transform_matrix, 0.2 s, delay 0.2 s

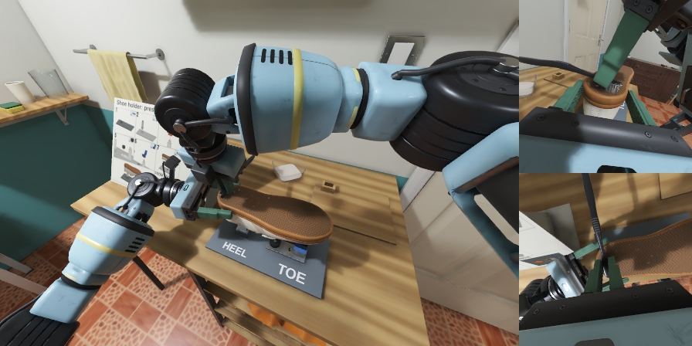R 524 44 178, 25 -10 -96, -46 -89 -3, 12. L 516 34 140, -22 -98 -1, -98 22 -2, 76. Base. Camera 217 -7 466, 77 -7 -64, -8 -100 0
right matrix: 0.851 -0.460 0.253 0.524 -0.450 -0.888 -0.099 0.044 0.270 -0.029 -0.962 0.178; gripper: 0.012
left matrix: -0.022 -0.975 -0.221 0.516 -0.008 0.221 -0.975 0.034 1.000 -0.020 -0.013 0.140; gripper: 0.076
base: 0.000 0.000 0.000

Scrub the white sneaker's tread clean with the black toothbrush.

right matrix: 0.855 -0.458 0.245 0.525 -0.448 -0.889 -0.096 0.043 0.262 -0.028 -0.965 0.177; gripper: 0.000
left matrix: -0.020 -0.975 -0.222 0.516 -0.009 0.222 -0.975 0.033 1.000 -0.018 -0.013 0.140; gripper: 0.066
